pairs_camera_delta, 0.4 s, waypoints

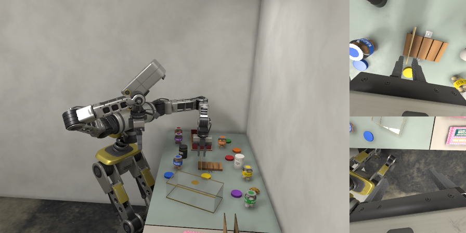R -167 116 1384, -2 94 35, 17 34 -92, 110. L 162 228 1793, -3 94 35, 100 5 -7, 23. Base. Camera 938, 2 -94 -35

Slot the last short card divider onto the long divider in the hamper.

R: position x=+0 y=+0 z=+0 | L: position x=+2 y=+57 z=+21 rotation rx=+0.1 ry=+0.1 rz=-0.4 | base forward=+0 left=+0 turn_left=+0.0
